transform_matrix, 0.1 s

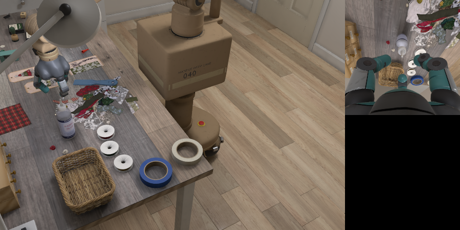R 308 -680 232, 0 1 -100, 28 96 1, 52, tips 0 -37 120, 32 18 120, -32 18 120. Camera 1290 -807 965, -63 38 -68, 48 88 3
matrix: -0.960 0.281 0.001 0.308 0.281 0.960 0.009 -0.680 0.001 0.009 -1.000 0.232; gripper: 0.052; thumb: 0.000 -0.037 0.120; index: 0.032 0.018 0.120; middle: -0.032 0.018 0.120

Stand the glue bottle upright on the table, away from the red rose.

matrix: -0.957 0.289 -0.001 0.302 0.289 0.957 0.001 -0.702 0.001 0.001 -1.000 0.231; index: 0.031 0.018 0.120; middle: -0.031 0.018 0.120
